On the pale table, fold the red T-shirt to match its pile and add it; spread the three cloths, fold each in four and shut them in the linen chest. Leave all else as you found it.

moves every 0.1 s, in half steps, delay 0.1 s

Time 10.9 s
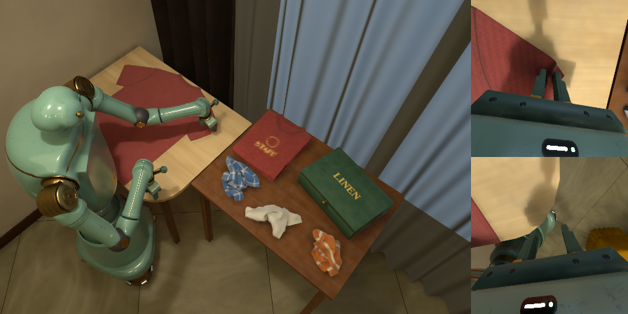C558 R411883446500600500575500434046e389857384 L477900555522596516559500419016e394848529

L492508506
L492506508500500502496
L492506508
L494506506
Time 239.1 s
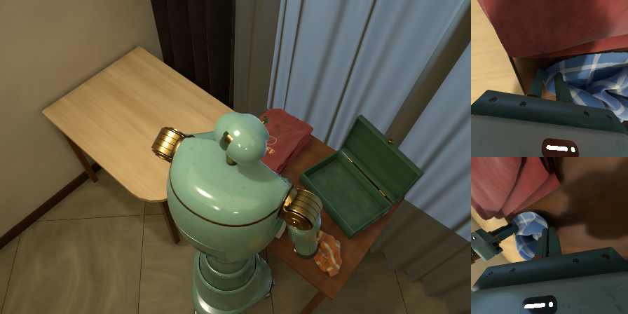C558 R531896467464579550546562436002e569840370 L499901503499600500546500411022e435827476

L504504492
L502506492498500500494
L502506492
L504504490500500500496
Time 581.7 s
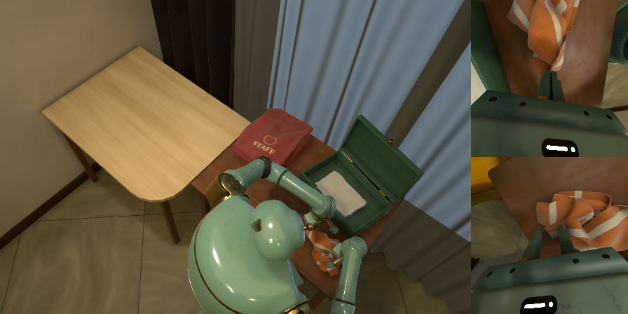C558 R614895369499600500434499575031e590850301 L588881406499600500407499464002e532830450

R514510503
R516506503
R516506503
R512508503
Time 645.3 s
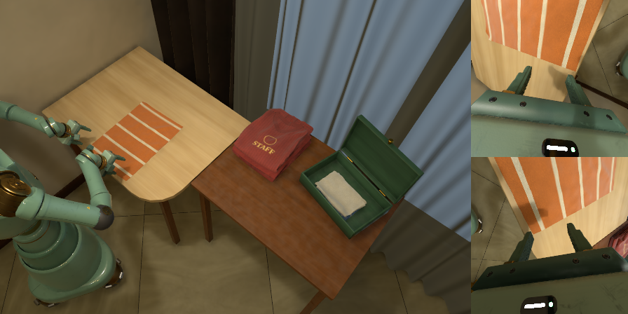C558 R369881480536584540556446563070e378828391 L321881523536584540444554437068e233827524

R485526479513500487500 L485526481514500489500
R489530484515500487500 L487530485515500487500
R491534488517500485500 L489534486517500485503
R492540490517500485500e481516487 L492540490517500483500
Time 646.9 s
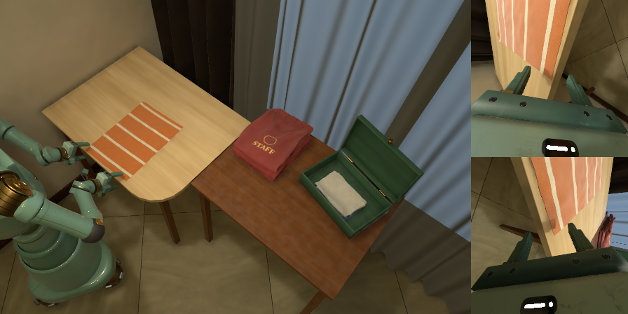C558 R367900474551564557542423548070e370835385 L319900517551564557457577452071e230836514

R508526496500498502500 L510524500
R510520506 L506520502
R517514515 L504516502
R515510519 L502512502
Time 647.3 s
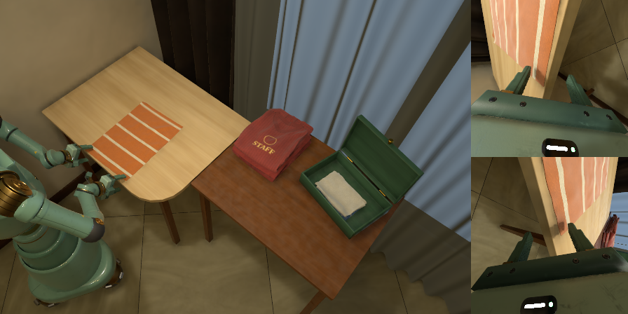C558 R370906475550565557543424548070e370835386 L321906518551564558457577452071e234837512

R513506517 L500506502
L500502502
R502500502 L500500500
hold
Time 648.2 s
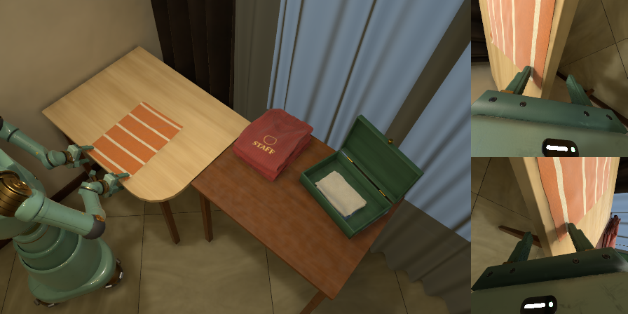C558 R372907477550565557543424548070e370835389 L321907518551564557457577452071e235838512

R500504500
L498502500
R500502500500500500500
hold
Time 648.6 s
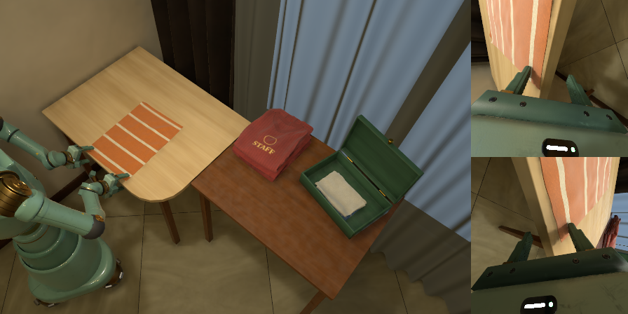C558 R372908477550564558543423548071e369836389 L321908518551564558457577452071e235838511

hold
R498502496 L498502498
R494502492 L496502496
R489500488 L494502492
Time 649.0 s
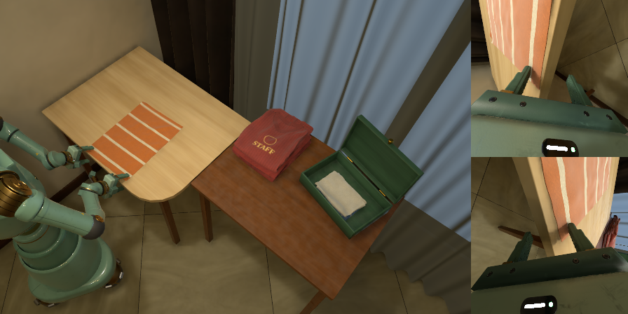C558 R371908477551564558542423548071e369836388 L321908518551564558457577452071e235838511

R487500485 L492502490
R487502485 L490502490
R485502483e500500492 L489502488
R485500483e500500492 L489502488
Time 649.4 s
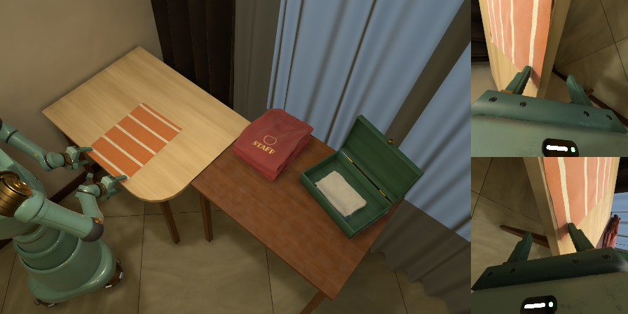C558 R369908474551564558542423548071e368836386 L319908516551564558457577452071e234838511

R485500483e498502490 L490500490
R485500485e496502490 L490500490
R487500485e496502490 L492502490
R489502486e498502492 L494502492
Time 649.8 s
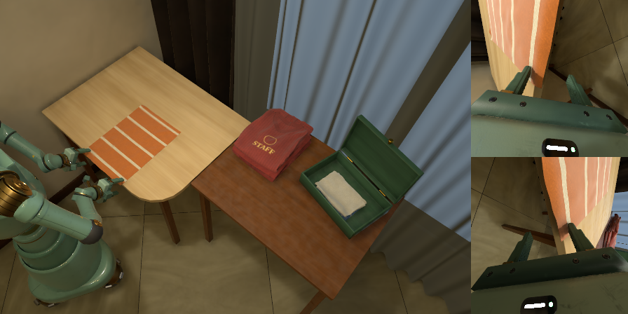C558 R366908471550564558542423548070e368837384 L318908514551564558457577452071e232839510

R492502490 L494500494
hold
hold
hold
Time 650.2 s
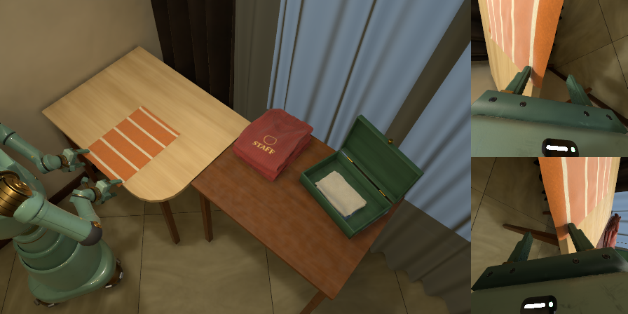C558 R364908469551564558542423548071e367837383 L317908513551564558457577452071e231839509

R504496504502500498497 L504498504500500498496
R508492508 L508492508502500496486
R513488513504502496489 L511488512506500496500
R517484517506502494478 L513490515506500496488
R515488515508500494500 L515488515506500494500
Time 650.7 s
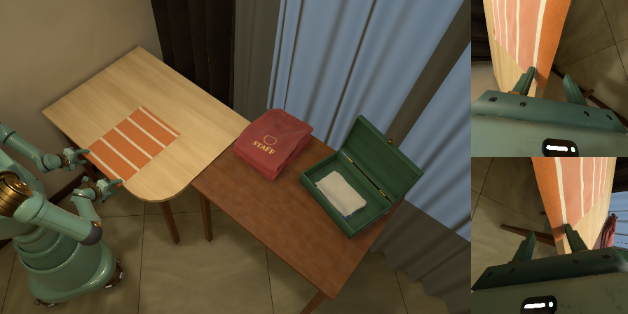C558 R366906471553561559540421546047e368837384 L319906515553561560460580455047e232839510

R513490513506500496487 L513490513506500494487
R504488506504500498500 L506488506
R498488498500500498488 L498490498500500500488
R496488494 L494488496
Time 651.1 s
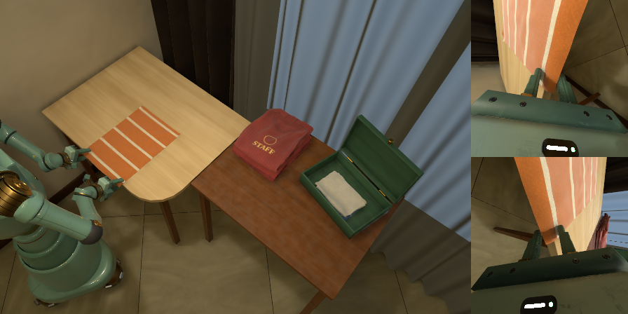C558 R368904473554558561538418543033e368837384 L321904517555557561462582457033e233839510

R494490494500500500490 L496490496500500500490e496494508
R496490496500500500491 L496488494
R496492496500500500495 L496490494502500500494
R496494494500500500488 L496494494500500500489
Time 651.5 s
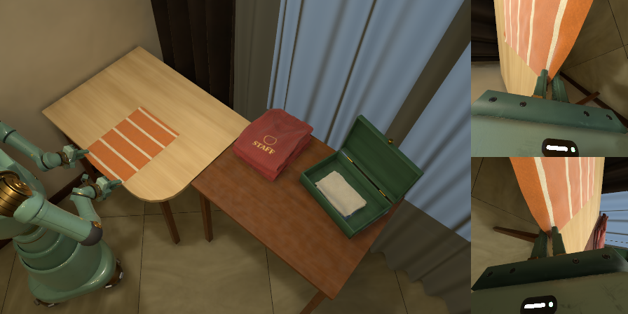C558 R367902472554558561538418543012e368836382 L319902516554558561462582457011e231838511

R496498494 L496498496
R498500496 L496502496
L498502498500500500500
L498502498
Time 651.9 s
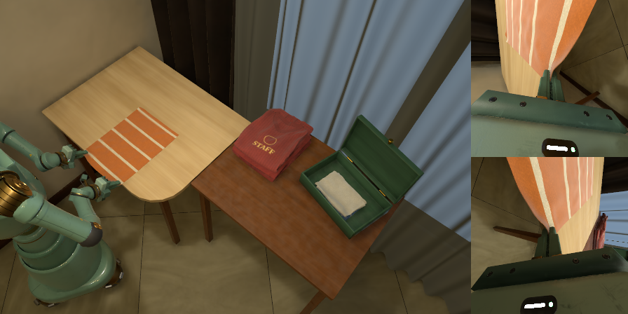C558 R366901471554558561538418543002e368836381 L319901515554557561462582457002e231838511

R498500500
hold
hold
hold
R500492500498500504500 L498496500496500502500
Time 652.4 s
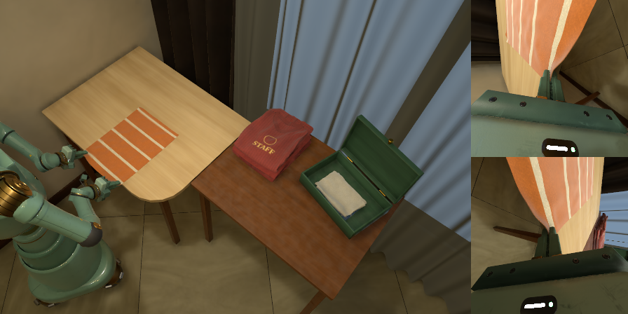C558 R366901471554558561538418543002e368836382 L319901515555557561462582457002e231838511

R498484502494500506500 L496488500492500506500
R498474504490500508500 L494476504488500511500
R496466506487500513500 L496466506487500513500
R498462508485500515500e525482511 L498462504485500515500
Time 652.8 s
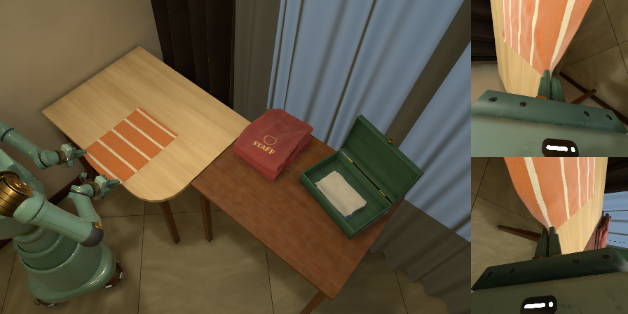C558 R366897472551564558542423547002e371834381 L318897515551564557458577452002e229836514

R500462508483500515500 L498462504485500515500
R502458508483500515500 L500460504483500517500
R502458506481500517500 L502458504481500517500
R506456506479500519500 L504456506479500519500e519478527
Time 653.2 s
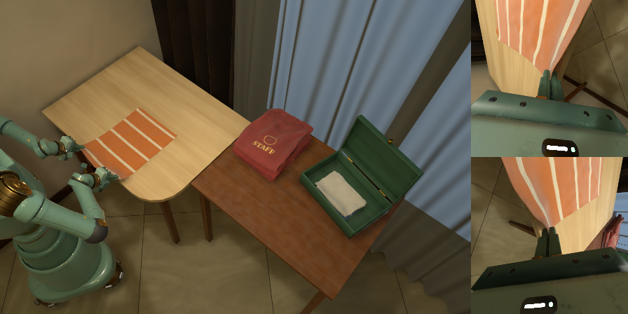C558 R366888473543576549550435556002e376831384 L318889516543576548449565443002e229832519

R508454508477500521500 L506454510477500521500
R509452512475500521500 L511452512475500521500
R509452512477500521500 L511452512477500521500
R511450512477502521500 L511450512477500521500
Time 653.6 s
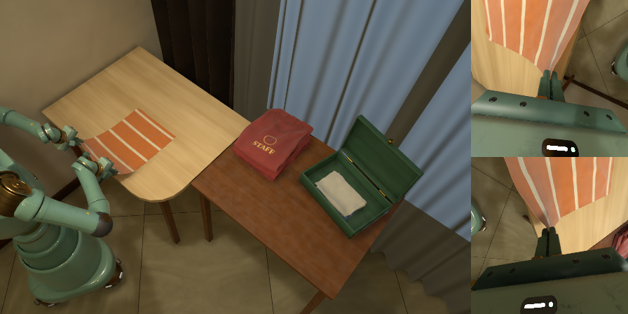C558 R367880475532587537558451565002e379827389 L319880518533587536442549435002e233828523

R511448512477500519500 L513448511477498521500
R511448514477500519500 L513448513479498521500
R513448513479500519500 L513446513479500519500
R513446513479500519500 L513446513479500517500
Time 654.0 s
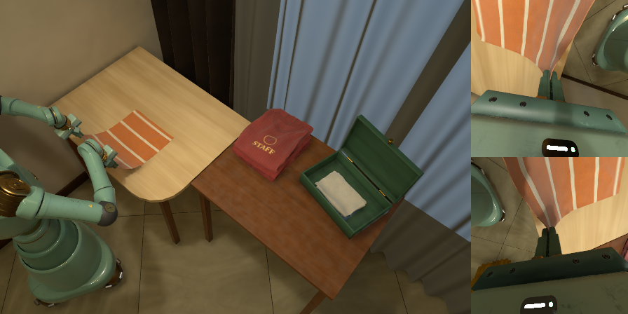C558 R369869477519596522564471572002e384821397 L321869520519596521436528428002e241822528

R511446514481500517500 L513448513481500517500
R509458512485502513500 L511458512485500515500
R508472508488502509500 L506470508488500511500
R504484504494500506500 L502486504
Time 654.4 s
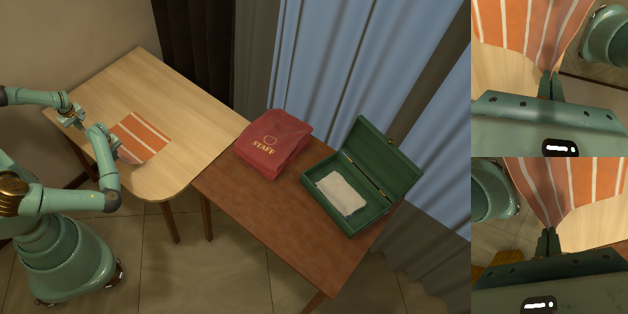C558 R372858480507599509566489574002e388813406 L324858523507599507433510426002e250814533

R500494500498500502500
hold
hold
hold
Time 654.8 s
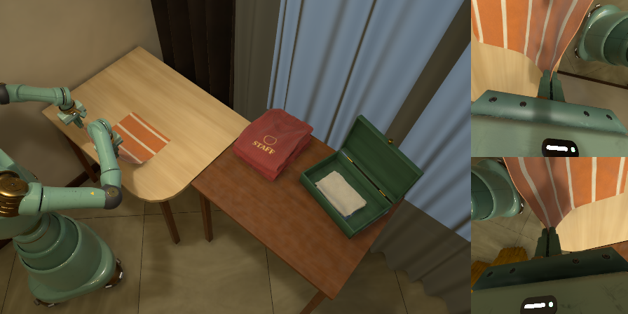C558 R372856480505600506567493574002e388811408 L324857524505600505433507426002e251813534

L498498498
R496498496 B501500500
R494498494 L496498496 B503500500
R494500494 L494500492 B505500500
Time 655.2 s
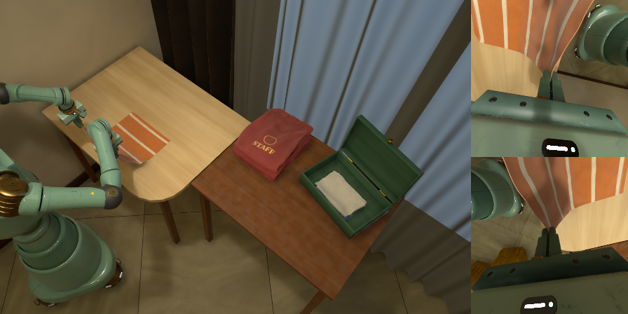C558 R372856480505600506567492574002e389811408 L324856523505600505433507426002e251812534

R494500492 L492500490 B506500500
R489500488 L490500490500500502500 B507500500
R487500487 L487498489 B508500500
R487500485 L487498487 B509500500
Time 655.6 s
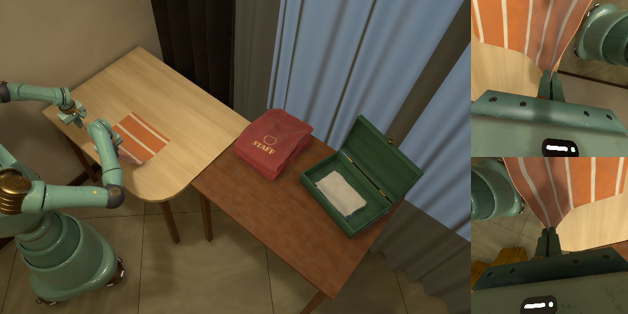C558 R372856480505600506567492574002e391811408 L324857524505600505433507426002e252812536

R485500483 L485500483 B510500500
R483500483 L483500481 B512499500
R483498481 L481500481 B513499500
R481498479 L481500481 B513500500
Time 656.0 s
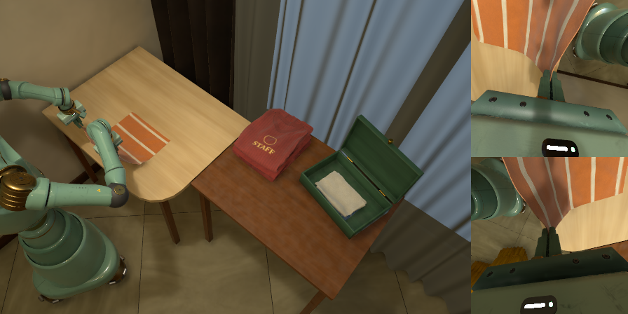C558 R372856480505600506567492574002e395811410 L324857523505600505433507426002e253812541

R479500479 L481500479 B514500500
R479500479 L479500477 B515500500
R479500477 L479500475 B516500499
R479500475498500502500 L479498475 B516499499
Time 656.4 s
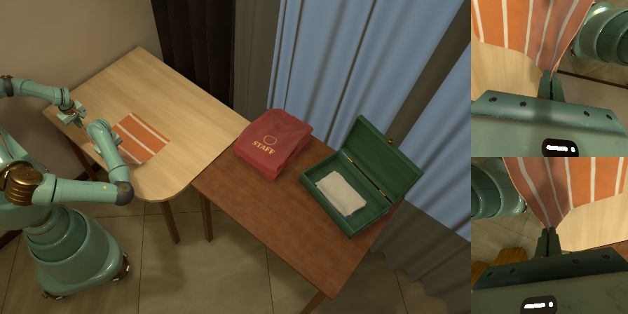C558 R372856480505600506567492574002e400811412 L324857523505600506433507426002e255812546

R477498475 L477498475 B516499500
R477498475 L477500475e486506499 B517500500
R475498475 L475500475e486508497 B517500500
R475500475 L475500475 B517500500
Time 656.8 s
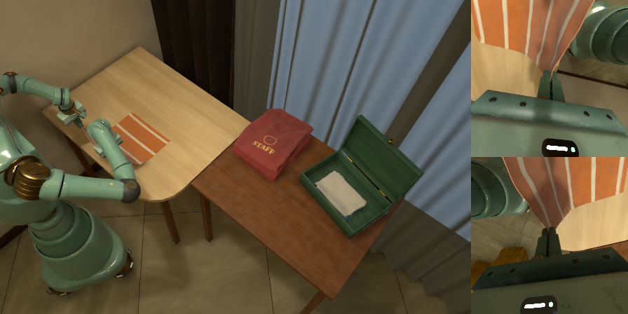C558 R372856480504600506567493574002e406811415 L324857523505600505433507426002e257813551

R477500473 L477500475 B517500500
R479500473 L477498473 B516499500
R479500477 L477498475 B516499500
R477500475e498508492 L479498475 B516500500
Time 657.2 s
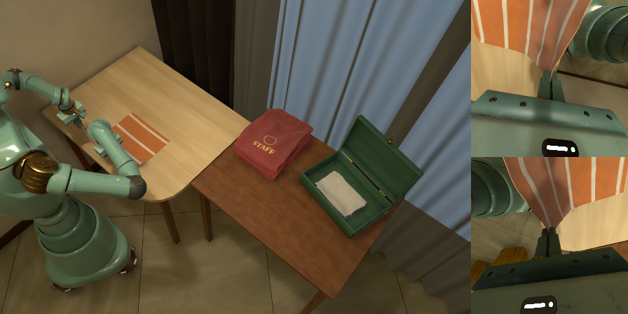C558 R372856480504600505567493574002e410811417 L324857523505600505433507426002e259813555

R479500477 L479500479 B515500500
R479498479 L479500479 B515500500
R479498479 L479500477 B515500500
R483500481 L483500481 B513500500
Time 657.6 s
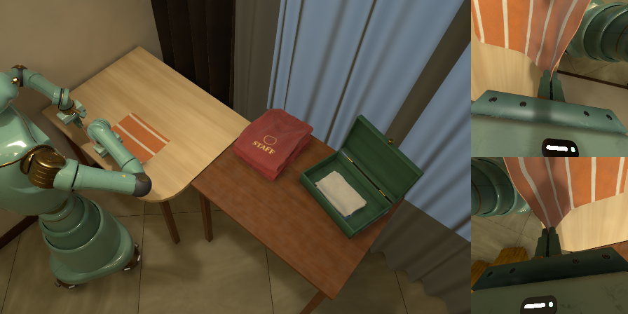C558 R372856480504600506567493574002e414812421 L324857523505600505433507426002e263813561

R483500481 L483498483 B512499500
R483498483 L483498483 B511499500
R485498483 L485500483 B510500500
R487500487 L487500487 B509500499
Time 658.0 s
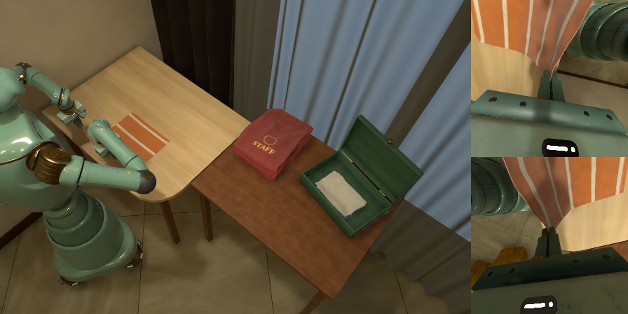C558 R372856480504600505567493574002e418812424 L324857523504600505433507426002e266813564

R489500488 L487500489498500500500 B508500499
R490500490 L491500488 B507500500
R492500490 L494500490 B505500500
R494498492 L494498494 B504500500
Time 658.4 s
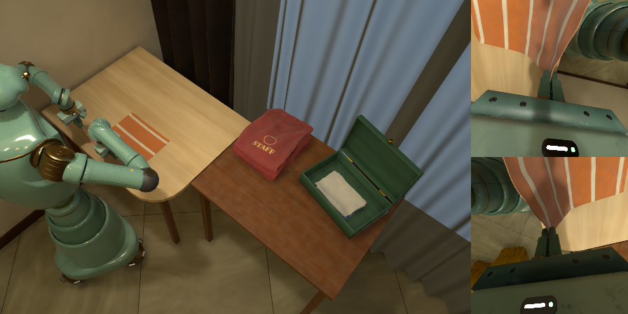C558 R372856480504600505567493574002e420812426 L324857523504600505433506426002e268813567

L496498496
R498500498
hold
hold
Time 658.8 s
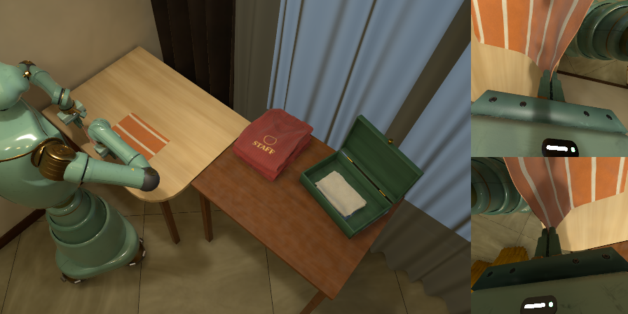C558 R372856480504600505567493574002e421812426 L324857523504600505433506426002e268813568

hold
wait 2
R506500508 L506500508
R517502519 L515500517
R528504533498500502500 L523504529498500502500
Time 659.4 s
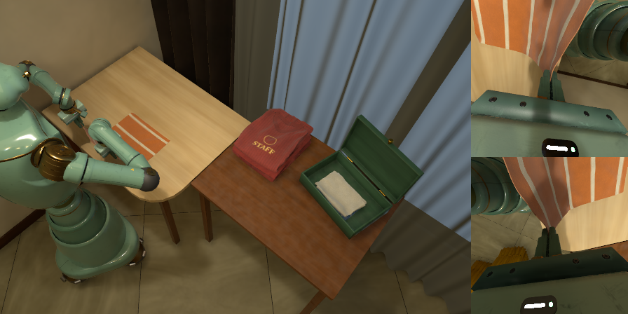C558 R373857481504600505567493574002e421812427 L325857524504600505433506426002e268813568

R536508542 L532508539
R540510548498500502500 L536510544
R540512550 L538512546498498500500
R538514548500498500500e491510518 L538512546e508510494
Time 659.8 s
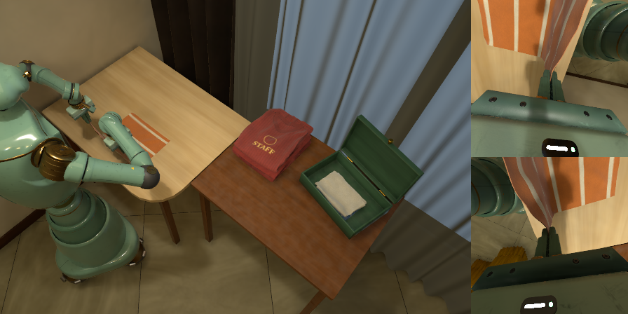C558 R381859490502600503567496574002e421812429 L332859533503600503433505426002e269813568

R540516548500498500500e489514519 L538514546
R540518550498500500500e489512523 L540518548500500502500
R542520552498500502500 L542520550498500502500
R545524554 L544522552
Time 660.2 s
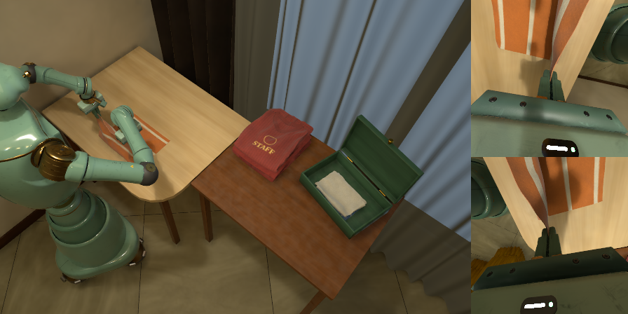C558 R390862501502600501566498575002e419814434 L341862543501600502434502425002e272815567

R545528554500500502500 L545528554498500500500
R542532552498500500500 L542530552498500502500
R540534550498500500500 L540534548
R536538544 L536538542500500500500
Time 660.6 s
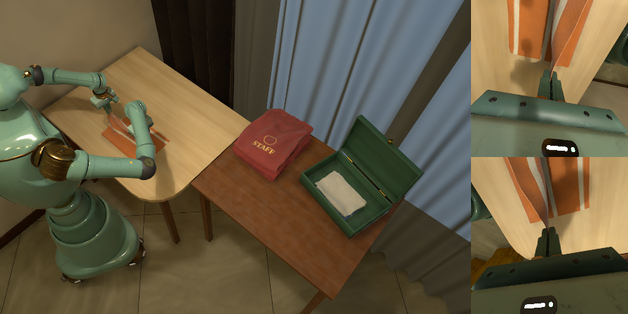C558 R401870514499600499566501575002e414816443 L351870556500600500434499425002e280817564

R532542537500500502500 L532542539498500500500
R528548533498500502500 L530546533498500502500
R525554531498500502500 L529552531498500502500
R525554529498500502500 L525554527498500502500
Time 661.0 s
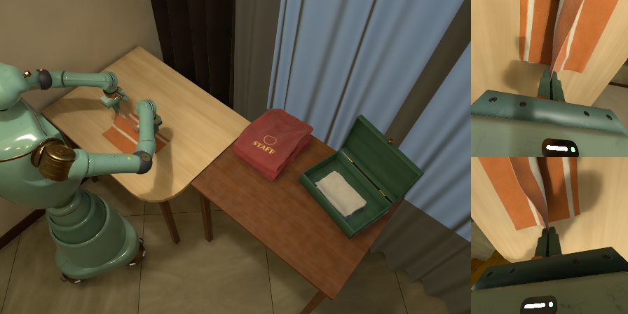C558 R406879521498600497566504575002e410818449 L357878563498600498434497425002e285819561

R523552525498500502500 L523552525498500502500
R519548523498500500500 L521548521498500500500
R517544519 L519542519500500500500
R515538517500500500500 L515538517500500500500
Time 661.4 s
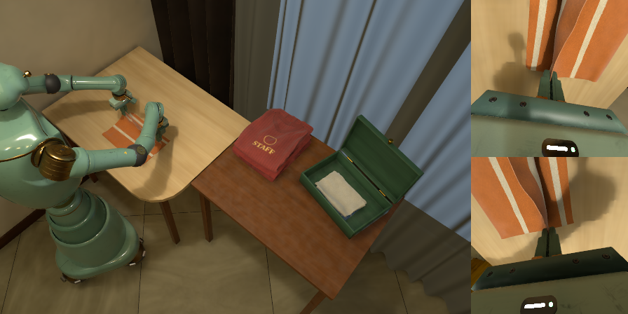C558 R411890526495600495566507575002e404819458 L362890568496600495434494425002e294820555

R513536515 L515536515
R511530514498500500500 L513530513500500500500
R506524510 L508522510
R504516506 L504514506
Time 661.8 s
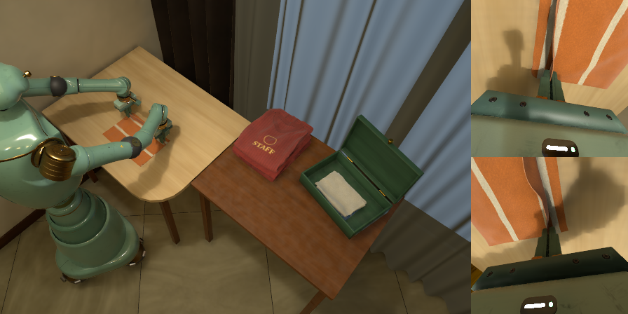C558 R414897529494600494566508575002e398818466 L365897572496600494434493425002e303819551

R502510502 L502508502
hold
L500502500
hold
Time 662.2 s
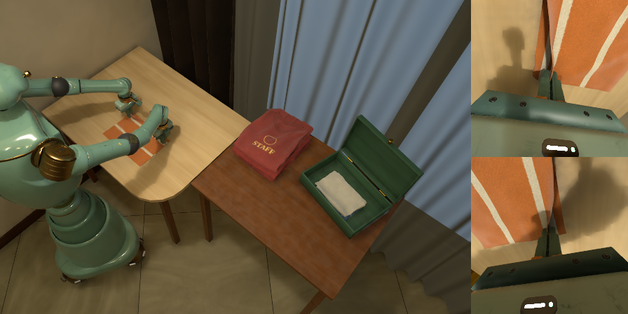C558 R415899530495600495566507575002e395817470 L366898572496600495434493425002e305818549

hold
R500498500502500498500 L500500498502500500500
R500496502504500498510 L500500500502500500510
R502496504506500496500 L500498504504500498509
